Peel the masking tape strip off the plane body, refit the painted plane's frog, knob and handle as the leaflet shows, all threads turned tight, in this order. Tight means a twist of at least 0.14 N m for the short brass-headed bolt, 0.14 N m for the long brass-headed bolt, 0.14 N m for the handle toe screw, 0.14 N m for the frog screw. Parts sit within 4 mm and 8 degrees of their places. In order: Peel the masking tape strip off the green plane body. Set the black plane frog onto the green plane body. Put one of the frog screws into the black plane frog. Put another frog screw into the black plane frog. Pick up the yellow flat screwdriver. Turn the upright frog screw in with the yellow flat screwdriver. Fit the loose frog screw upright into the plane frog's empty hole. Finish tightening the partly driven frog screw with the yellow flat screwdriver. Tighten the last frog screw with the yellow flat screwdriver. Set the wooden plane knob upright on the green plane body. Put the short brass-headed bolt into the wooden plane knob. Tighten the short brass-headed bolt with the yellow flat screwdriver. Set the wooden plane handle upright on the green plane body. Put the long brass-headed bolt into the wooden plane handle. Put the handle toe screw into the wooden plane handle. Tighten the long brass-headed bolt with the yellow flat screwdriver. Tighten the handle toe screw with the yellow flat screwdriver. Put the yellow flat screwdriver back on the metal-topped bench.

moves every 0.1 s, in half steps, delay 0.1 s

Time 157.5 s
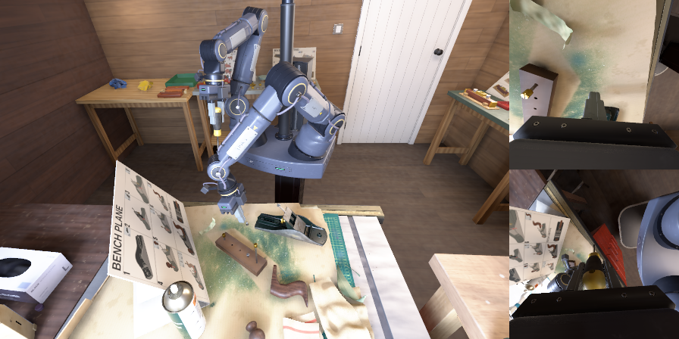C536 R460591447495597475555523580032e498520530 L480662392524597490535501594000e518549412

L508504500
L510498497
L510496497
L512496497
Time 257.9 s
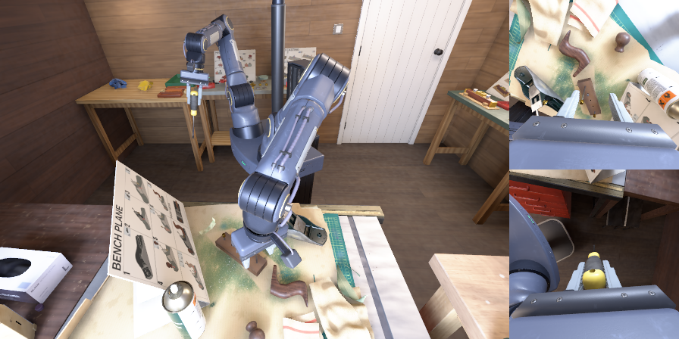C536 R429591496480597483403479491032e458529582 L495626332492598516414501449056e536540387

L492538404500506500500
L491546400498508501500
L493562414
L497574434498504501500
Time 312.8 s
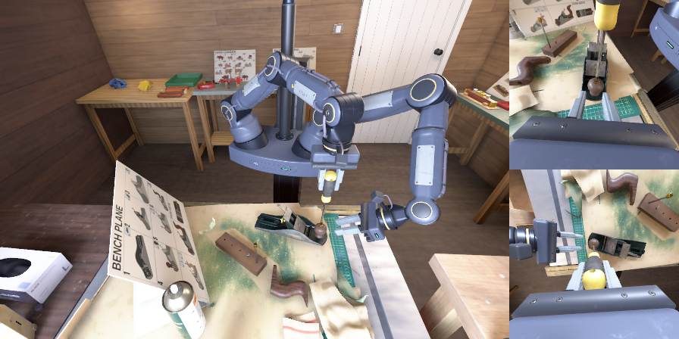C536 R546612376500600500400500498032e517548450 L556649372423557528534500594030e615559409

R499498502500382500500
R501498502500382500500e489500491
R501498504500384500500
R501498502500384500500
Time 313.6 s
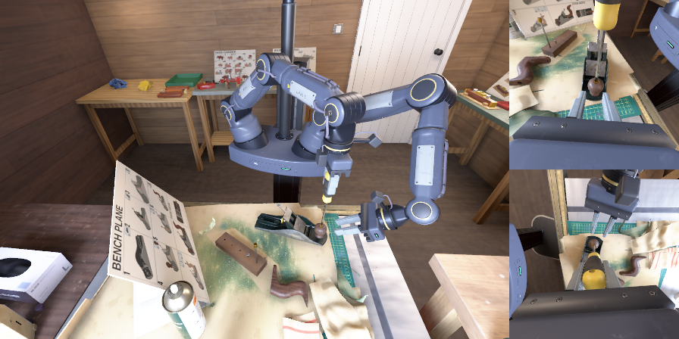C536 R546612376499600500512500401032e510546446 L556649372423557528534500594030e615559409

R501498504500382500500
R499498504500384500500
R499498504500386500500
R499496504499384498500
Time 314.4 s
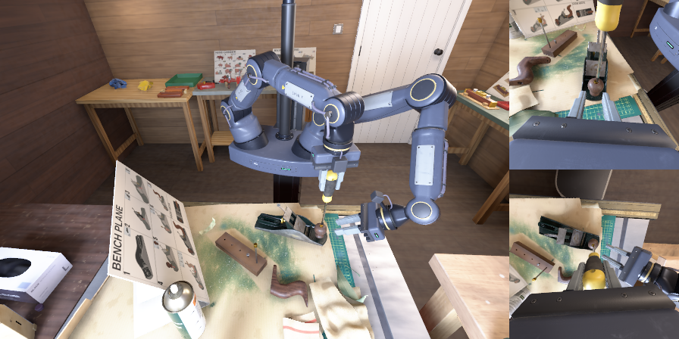C536 R546612376501600500600499510032e503546442 L556649372423557528534500594030e615559409

hold
hold
R497502503500546500500e516502506
R497502503500594500500
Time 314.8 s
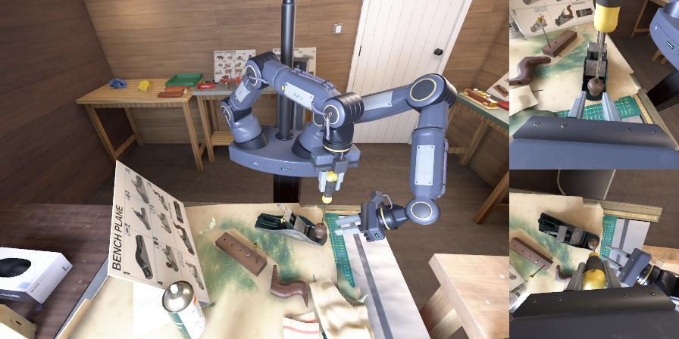C536 R546613376501600500600499509032e503546442 L556649372423557528534500594030e615559409

R499502502501616502500
R499502502501618502500
R499502502501620502500
R497502503500618500500
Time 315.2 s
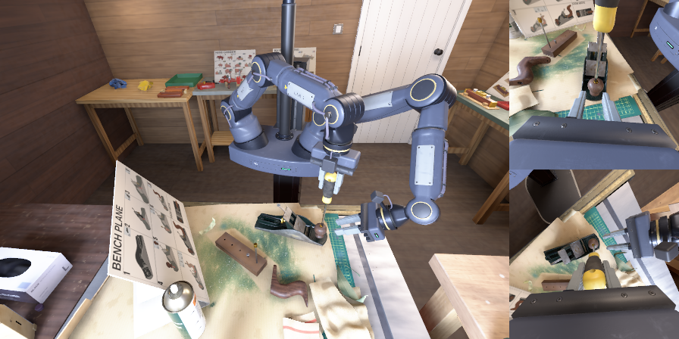C536 R546613376500600500576500435032e507546444 L556649372423557528534500594030e615559409

R497502505500618500500
R497502505500620500500
R499502504500620500500e525510507
R499502504502620499500
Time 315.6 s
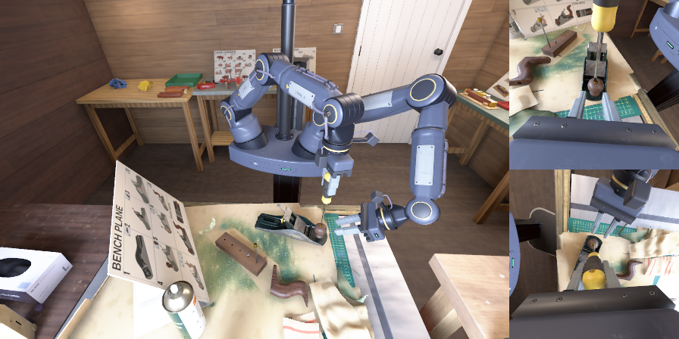C536 R546613376500600499503499400032e510546446 L556649372423557528534500594030e615559409

R499502504500616500500
R499502504500618500500
R499502504499620498500
R499502504499618498500
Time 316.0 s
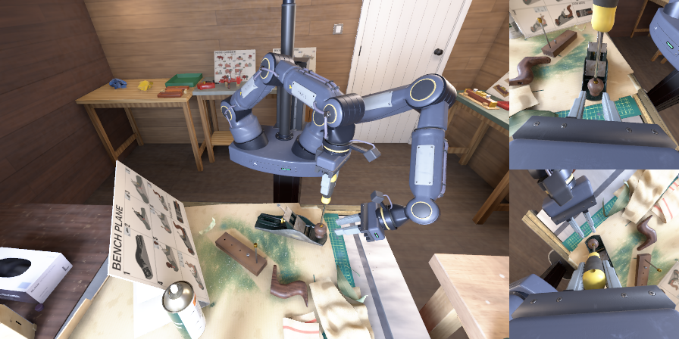C536 R545613376499600500428499430032e514548448 L556649372423557528534500594030e615559409

R499504504499620498500e521508506
R501504504499618498500
R501504504499620498500
R501504504499618498500
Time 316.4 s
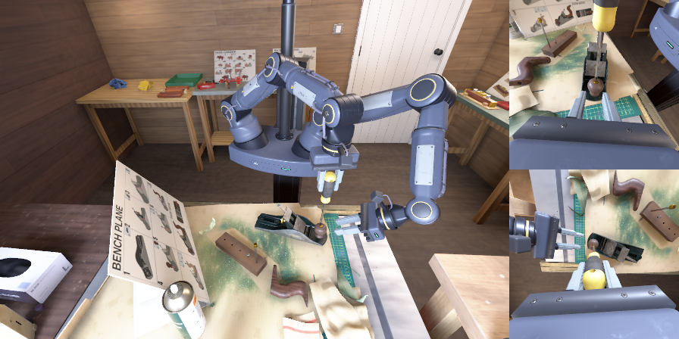C536 R545613376499600501400499507032e517549449 L556649372423557528534500594030e615559409

R501504504499618498500
R503504503498618499500e523512508
R503504503498618501500
R502504501498618501500
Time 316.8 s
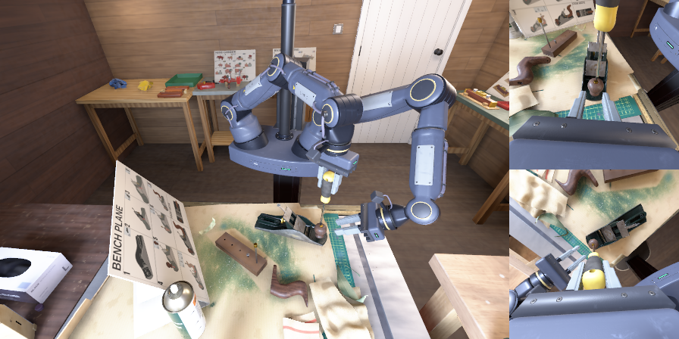C536 R545613377500600501437499578032e520550451 L556649372423557528534500594030e615559409

R501504502498620499500
R501504502498620499500
R501504502498620499500
R500504500498610501500e520516503
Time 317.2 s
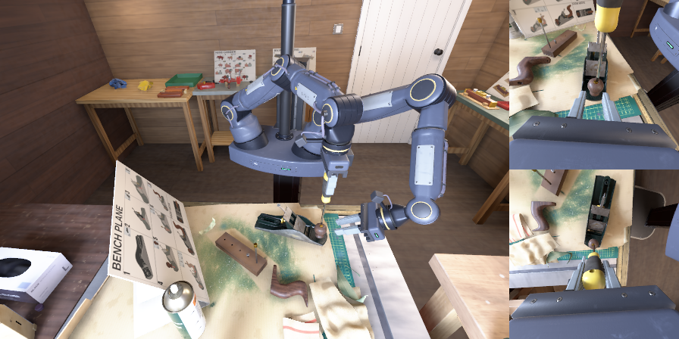C536 R546613377500600501516499599032e523552452 L556649372423557528534500594030e615559409

R500504500498572501500
hold
hold
hold
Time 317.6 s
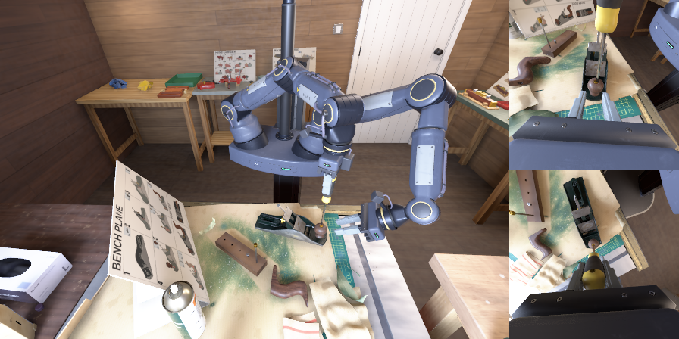C536 R546613377500600500555499584032e525554452 L556649372423557528534500594030e615559409

R499500502
R499496502498494501500
R499496504498456501500
R497496505499412498500
R497496505499388498500
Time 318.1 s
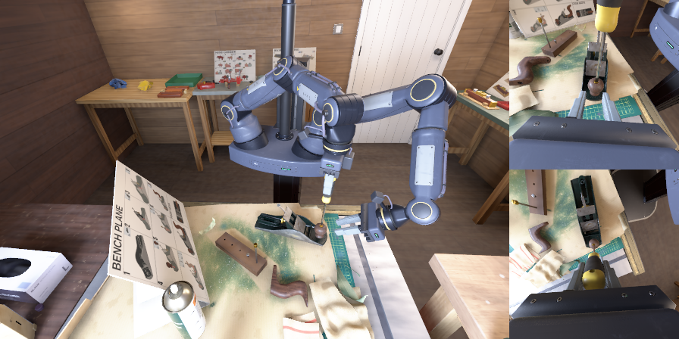C536 R546613377500600500536500593032e525553453 L556649372423557528534500594030e615559409

R497496503500384500500e487496491
R499496502500384500500
R499498502500384500500
R497498503500384500500
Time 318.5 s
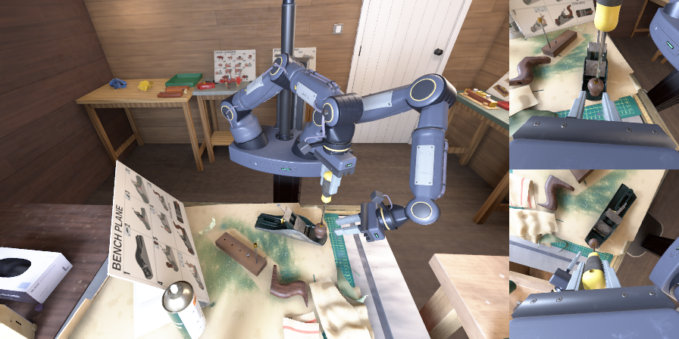C536 R546612377500600500456500590032e522551452 L556649372423557528534500594030e615559409

R497498503500384500500
R497498503500382500500e489498491
R498498501500382500500
R499498502500384500500
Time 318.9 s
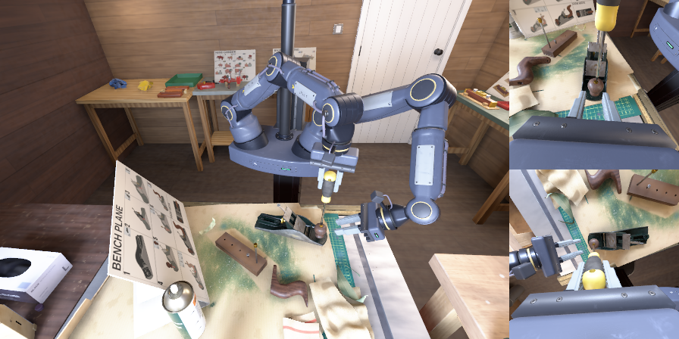C536 R546612377500600501404500528032e519549450 L556649372423557528534500594030e615559409

R499498502500384500500
R499498502500382500500
R499498502500382500500
R498498501500384500500e489500491
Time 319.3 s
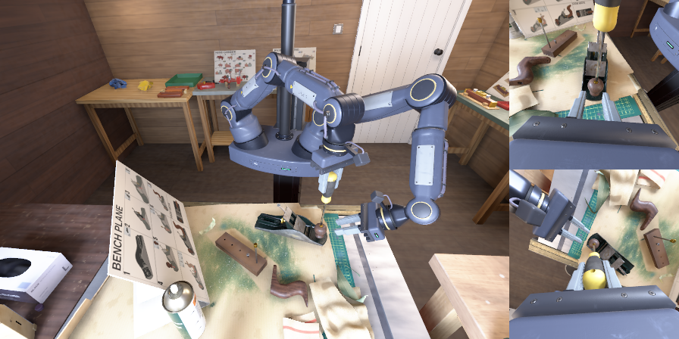C536 R546612376499600501415500448032e516548449 L556649372423557528534500594030e615559409

R501498502499384498500
R501498502500384500500
R499498504500382500500
R499496504500384500500
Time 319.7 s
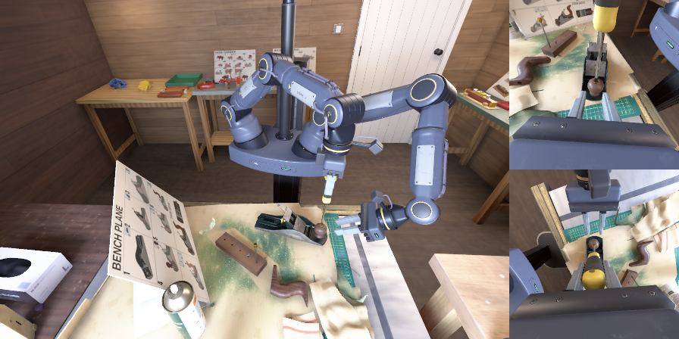C536 R546613376499600500481500402032e512547447 L556649372423557528534500594030e615559409

R499498504499384498500
R501498502499384498500e489502493
R501498504500384500500
R499498504498384501500
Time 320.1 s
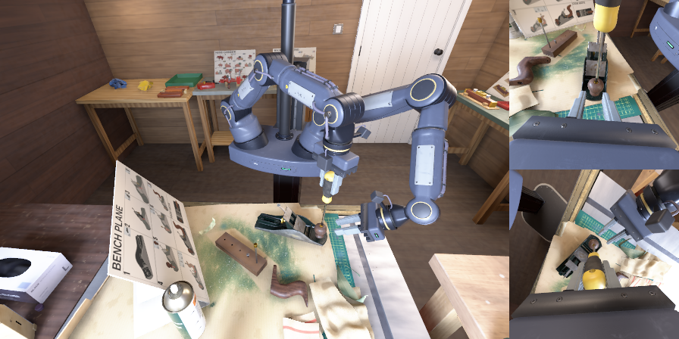C536 R546612376500600500560500420032e509546445 L556649372423557528534500594030e615559409

R499498504499384498500
R499498504500384500500
R499498504500392500500
R497502503500430500500
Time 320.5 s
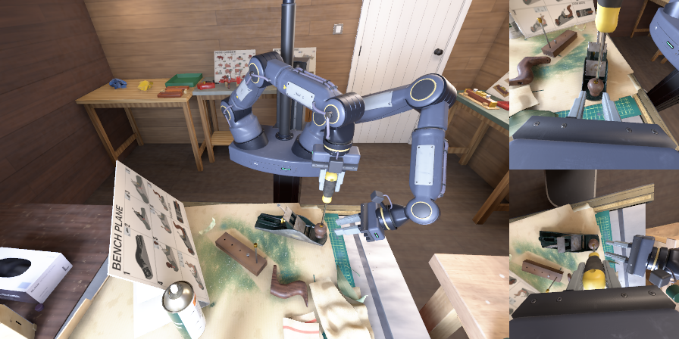C536 R546613376500600500599500490032e506546444 L556649372423557528534500594030e615559409

R496504501499472498500
R496504501
hold
hold
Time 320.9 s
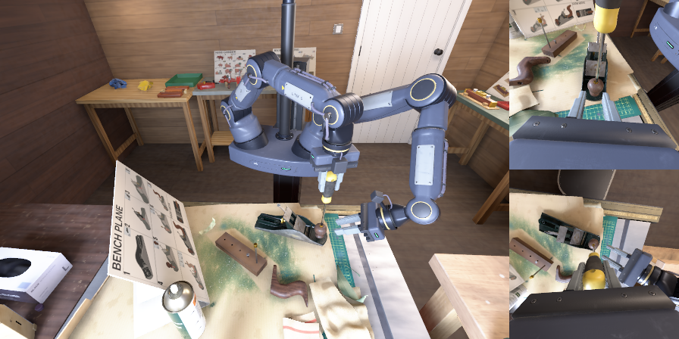C536 R546613376501600500599499512032e504546442 L556649372423557528534500594030e615559409

R499504502500548500500
R499504502500594500500
R499504502501616502500e528506510
R499504502501618502500
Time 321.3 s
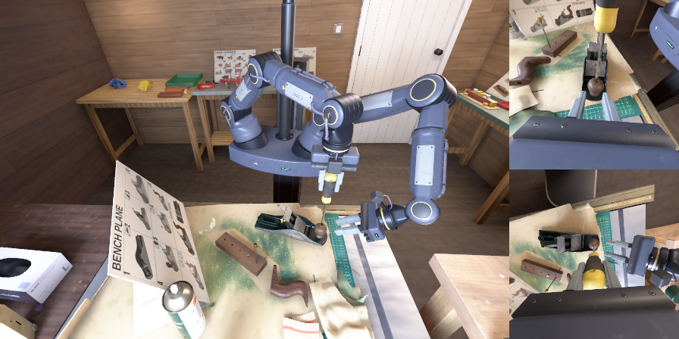C536 R546613376501600500596499471032e505546443 L556649372423557528534500594030e615559409

R499504502501618502500
R499504502500618500500
R499504502500620500500
R499504502500620500500
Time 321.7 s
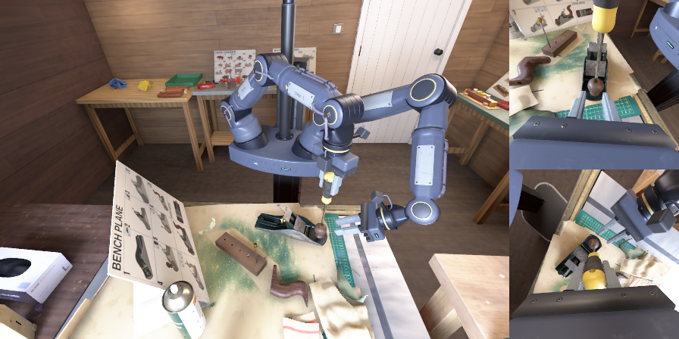C536 R546613376500600500544500410032e509546445 L556649372423557528534500594030e615559409

R499504502500620500500
R499504502500618500500e525510507
R499504504500618500500
R499504504500622500500
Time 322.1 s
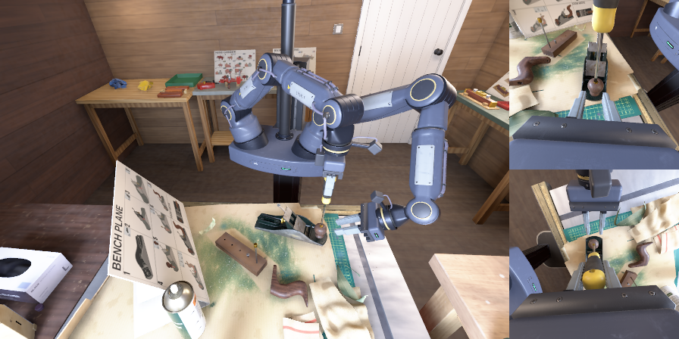C536 R545613376500600501463500407032e512547447 L556649372423557528534500594030e615559409

R499504504500620500500
R499504504500618500500
R499504504500618500500
R499504504500620500500
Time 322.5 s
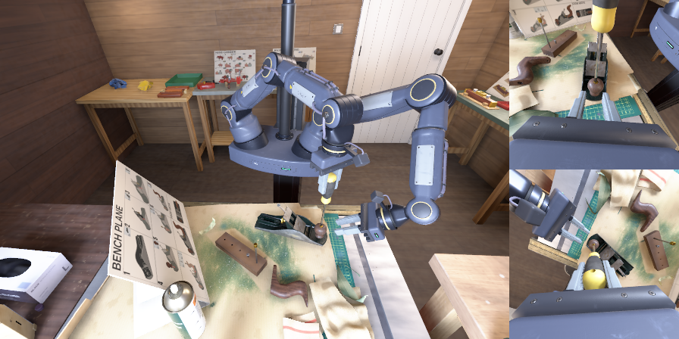C536 R545613376500600500406500465032e515548448 L556649372423557528534500594030e615559409

R497504505500620500500e523512506
R498504507500618500500
R500504506502620499500
R500504506502620499500
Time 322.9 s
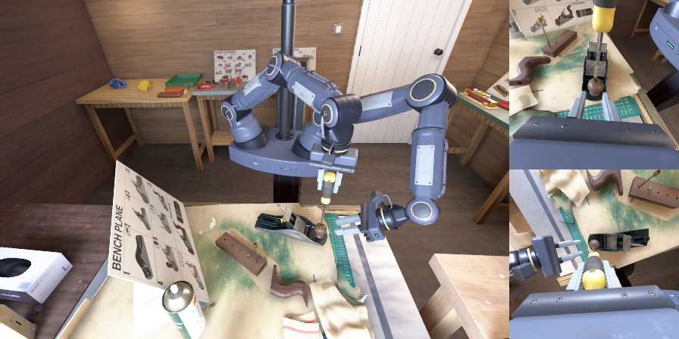C536 R545613376501600499411501546032e519549451 L556649372423557528534500594030e615559409

R502504506502618499500
R502504506502614499500
R502504506502572499500
R500504506502532499500
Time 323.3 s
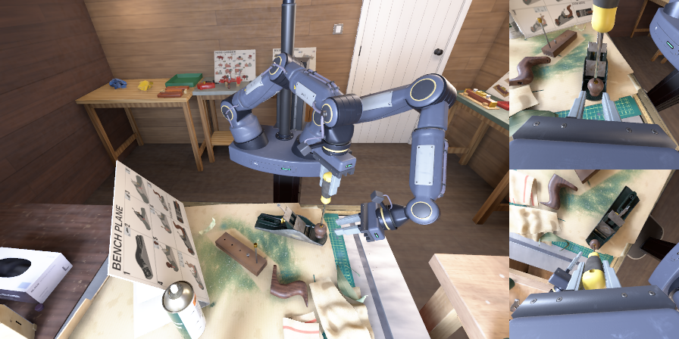C536 R545613376500600499469501595032e522550452 L556649372423557528534500594030e615559409

hold
hold
R499500504
R500498506502494499500e505508496
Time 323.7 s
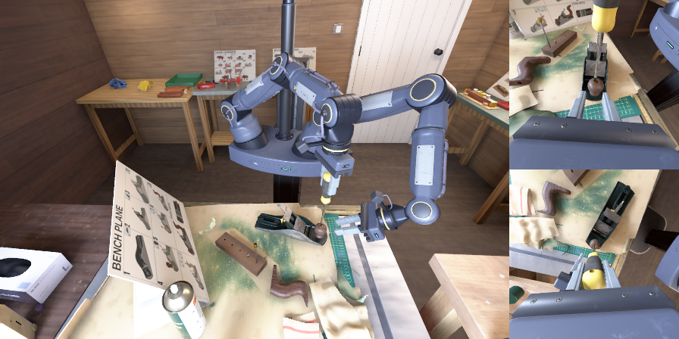C536 R545613376500600499475501597032e522550452 L556649372423557528534500594030e615559409

R499496511500456500500
R497496518498414499500
R494498514495392497500
R490498507495390497500
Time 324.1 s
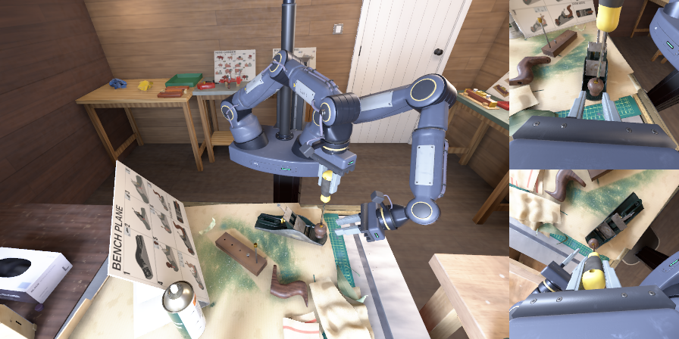C536 R545613378502600499439502579032e522549454 L556649372423557528534500594030e615559409

R488498501497390497500
R487498500497386497500e473490487
R489500497498386494500e473498481
R492500494498394494500
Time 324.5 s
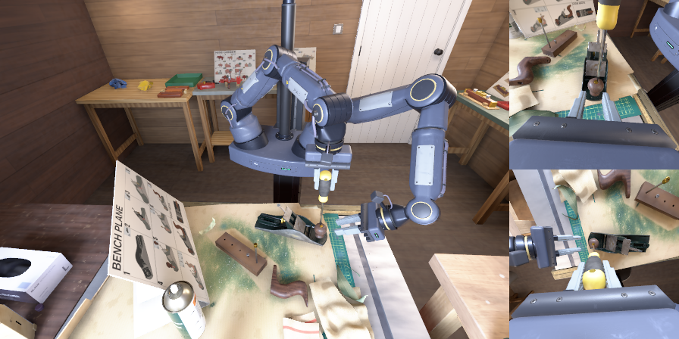C536 R543613378505600499401505511032e516544453 L556649372423557528534500594030e615559409

R494500495499432496500
R498500499499472498500
hold
hold
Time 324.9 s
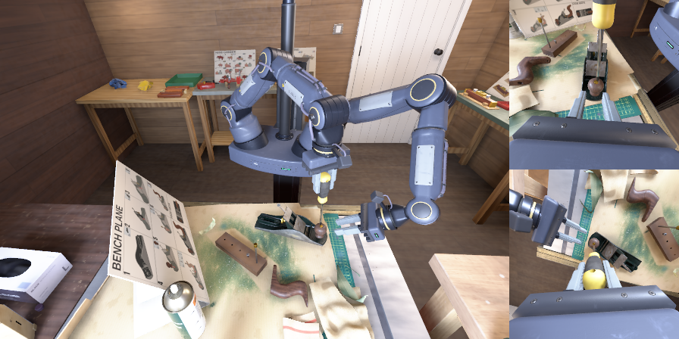C536 R542613377507600502405507471032e512545449 L556649372423557528534500594030e615559409

hold
hold
R499500504
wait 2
R499498502500502500500
R498498501500504500500
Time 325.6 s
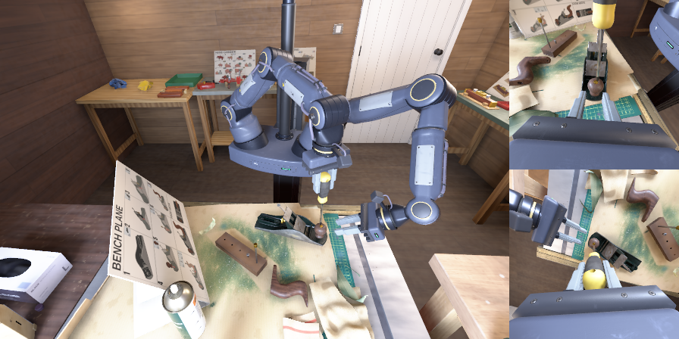C536 R542613377507600502404507471032e512544450 L556649372423557528534500594030e615559409

R500498500500504500500
R500500500500506500500
R499500498
R498498499499506498500
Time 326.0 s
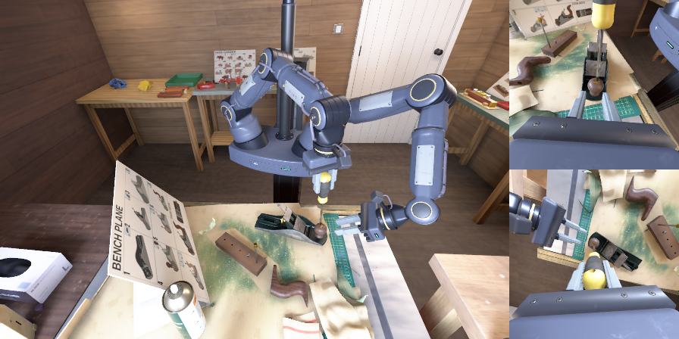C536 R543613376507600502404507474032e513545449 L556649372423557528534500594030e615559409

R499500498
R500500500498506499500
R500500500
R499498498498506501500
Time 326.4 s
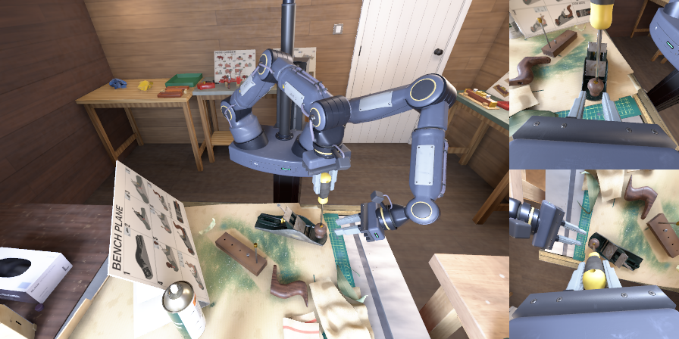C536 R543613376507600502403508478032e513546448 L556649372423557528534500594030e615559409

R499500498500518500500
R499500502500530500500
R497498505500536500500
R499496504500536500500
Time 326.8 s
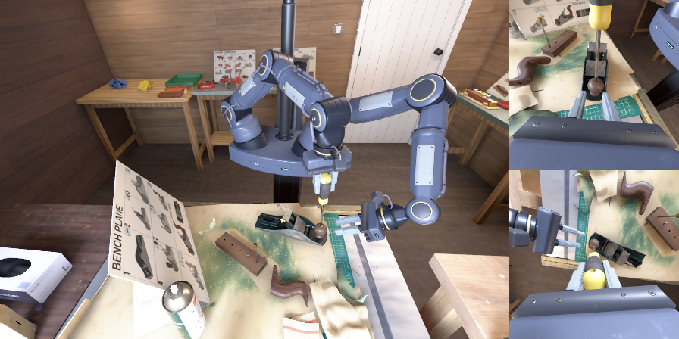C536 R543613375507600502401507490032e513546448 L556649372423557528534500594030e615559409

R499496504502536499500
R499498504502536499500
R499500504502536499500
R499500504502536499500
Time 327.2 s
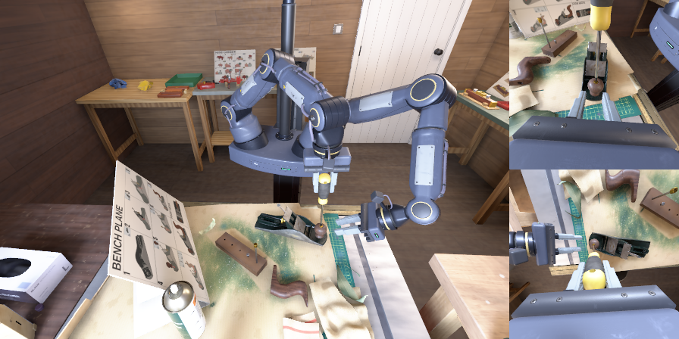C536 R543613376507600502401507515032e514546449 L556649372423557528534500594030e615559409

R499502504502524499500
hold
R499502504500502500500
hold
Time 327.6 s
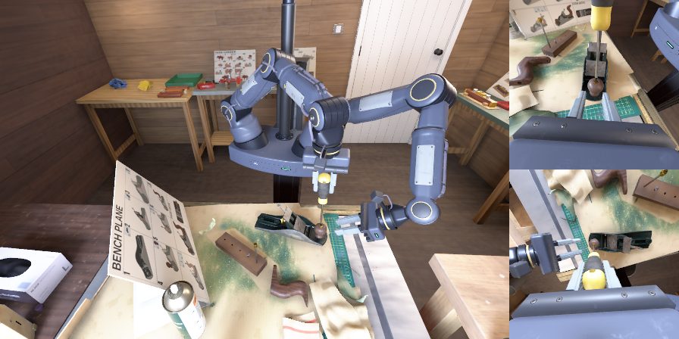C536 R543613376507600501405507531032e515546450 L556649372423557528534500594030e615559409

R499500502
R499494502502494499500
R499488502500488500500
R507476508498496507500
